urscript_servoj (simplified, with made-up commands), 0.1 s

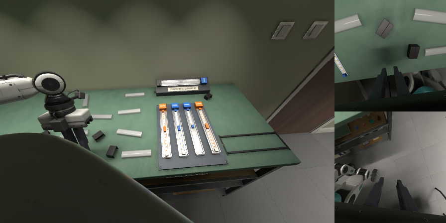R joints 112 102 -96 135 -82 104 30, 259 -400 153, 0 0 -100, 8 -100 0, 38. L joints 84 115 -94 131 102 -94 50, 154 416 74, -28 -21 -94, 58 -82 1, 21. Torso joints 389. Base. Head 30 46. Camera 140 40 499, 60 35 -72, 50 -87 0
right: servoj([1.9632, 1.7829, -1.6768, 2.3624, -1.4269, 1.8199, 0.5180])
right: rq_move(179)
left: servoj([1.4601, 2.0144, -1.6364, 2.2850, 1.7749, -1.6333, 0.8733])
left: rq_move(213)
set_torso([0.389])
set_base([0.000, 0.000, 0.0000])
set_head([0.5236, 0.8021])

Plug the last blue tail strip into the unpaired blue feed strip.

right: servoj([1.9591, 1.7843, -1.6829, 2.3644, -1.4345, 1.8130, 0.5172])
left: servoj([1.4418, 2.1405, -1.6695, 2.1940, 1.7530, -1.6931, 0.6517])
set_torso([0.391])
set_base([0.000, 0.000, 0.0001])
